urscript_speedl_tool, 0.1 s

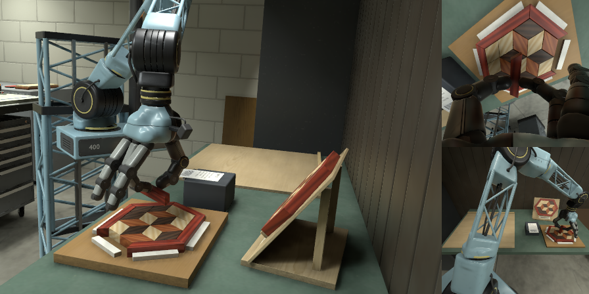R -124 259 749, 0 100 1, -73 1 -68, 12, tips 0 -19 158, 30 108 169, 0 16 161, -30 108 170. Base. Camera 361, 1 21 98, 100 -6 0

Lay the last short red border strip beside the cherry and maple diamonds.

speedl(in_tool([0.073, 0.237, 0.038, 0.02, -0.04, -0.17]), a=5)
rq_move(255)
set_thumb([0.000, 0.000, 0.000])
set_index([0.000, 0.000, 0.000])
set_middle([0.000, 0.000, 0.000])
set_ring([0.000, 0.000, 0.000])
set_base([0.000, 0.000, 0.00])
